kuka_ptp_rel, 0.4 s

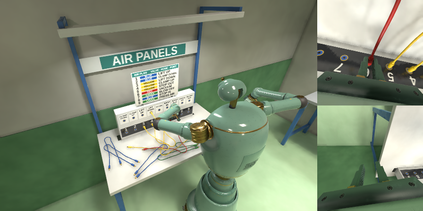R joints 83 116 -86 124 112 -65 10, 327 -496 208, 41 12 -91, -26 97 1, 31. L joints 80 30 -89 89 75 -84 90, 597 141 107, 46 0 -89, 0 100 0, 13. Torso joints 338. Base. Camera -470 731 1079, 76 -34 -55, -43 -90 -4

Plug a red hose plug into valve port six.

L: PTP_REL {A1 -1.45, A2 -0.74, A3 0.14, A4 -2.45, A5 -1.98, A6 2.82, A7 -2.31}
L: GRIP(0.3)
